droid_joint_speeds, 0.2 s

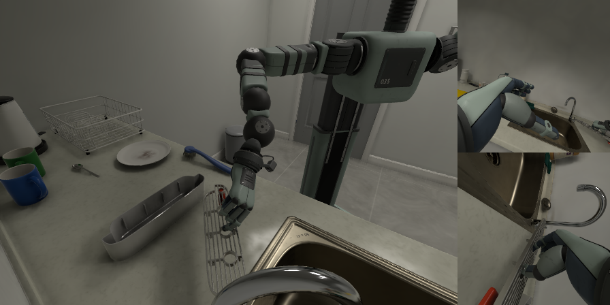R joints 81 87 85 85 31 25 -115, 483 -637 87, 2 -58 -81, 100 2 2, 18, tips 13 18 104, 13 61 105, 5 37 58, -8 34 52. L joints 142 37 7 130 -56 12 -19, 458 51 338, 3 -97 -25, -93 6 -35, 81, tips 13 10 103, 18 -89 104, 3 -89 105, -11 -90 102. Torso joints 759. Camera 807 -674 436, -86 12 -50, 14 99 0

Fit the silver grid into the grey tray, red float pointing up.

[0.28, 0.09, 0.19, 0.05, 0.71, 0.44, 0.50, 0.95, 0.000, 0.000, 0.000, 0.000, 0.000, 0.000, 0.000, 0.000, -0.008, 0.000, 0.000, -0.008, 0.00, 0.00, 0.00, -0.01, 0.00, 0.00, 0.01, 0.00, 0.000, 0.000, 0.000, 0.000, 0.000, 0.000, 0.000, 0.000, 0.000, 0.000, 0.000, 0.000, 0.000]
